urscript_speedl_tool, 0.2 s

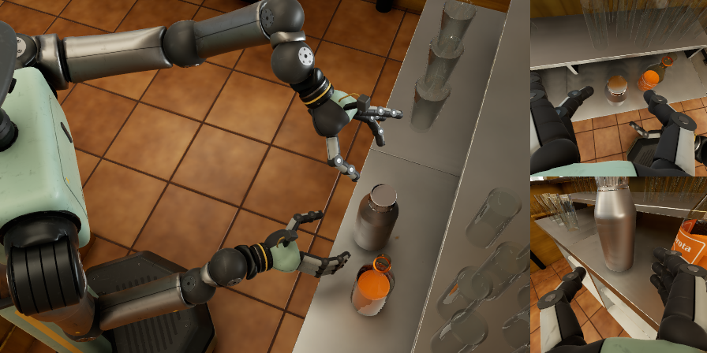R 98 1129 489, 90 25 36, 38 0 -93, 98, tips 0 -59 145, 23 57 147, 0 57 147, -23 57 147. L 161 913 564, 60 68 -42, -59 1 -81, 74, tips 0 47 145, 23 -102 130, 0 -45 147, -23 -102 130. Camera 2117, -3 87 50, 100 3 0

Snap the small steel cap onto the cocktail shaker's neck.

speedl(in_tool([-0.006, 0.000, -0.050, 0.00, 0.00, 0.00]), a=5) # right
rq_move(54) # right
set_thumb([0.000, 0.000, 0.000]) # right
set_index([0.000, 0.000, 0.000]) # right
set_middle([0.000, 0.000, 0.000]) # right
set_ring([0.000, 0.000, 0.000]) # right
speedl(in_tool([0.011, -0.004, -0.043, -0.03, 0.09, 0.05]), a=5) # left
rq_move(103) # left
set_thumb([0.000, 0.000, 0.000]) # left
set_index([0.000, 0.000, 0.000]) # left
set_middle([0.000, 0.000, 0.000]) # left
set_ring([0.000, 0.000, 0.000]) # left
